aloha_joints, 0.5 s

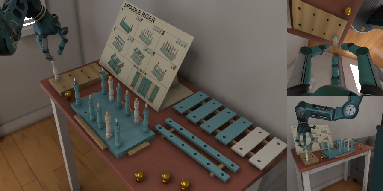R joints -66 15 85 -37 -84 -114, 307 354 148, 0 0 -100, -100 1 0, 38, tips 0 -27 152, 24 14 153, -24 14 153. Torso joints 812. Base. Camera 114 -722 763, 38 69 -62, 88 -48 1
[-1.157, 0.267, 1.482, -0.640, -1.459, -1.994, 0.26, 0.000, -0.027, 0.152, 0.024, 0.014, 0.153, -0.024, 0.014, 0.153, 0.812, 0.000, 0.000, 0.000]

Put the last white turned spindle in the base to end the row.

[-1.156, 0.271, 1.388, -0.650, -1.390, -1.933, 0.13, 0.000, -0.018, 0.152, 0.015, 0.008, 0.153, -0.015, 0.009, 0.153, 0.812, 0.000, 0.000, 0.000]
